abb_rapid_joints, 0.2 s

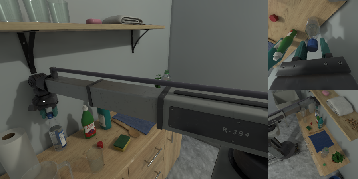R joints -12 224 224 0 -90 48, 879 184 232, 0 0 -100, 58 82 0, 41. Torso joints 746. Base. Camera 150 359 608, 59 -70 -39, -77 -63 -4
MoveAbsJ [-12.5,223.5,223.5,0.1,-89.9,47.7], vmax, fine, tool0;
g_MoveTo 41.3;
Set_torso [746.0];
Set_base [0.0,0.0,0.0];

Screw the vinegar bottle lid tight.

MoveAbsJ [-12.5,223.9,223.9,0.1,-90.0,47.7], vmax, fine, tool0;
Set_base [-0.1,0.0,0.0];
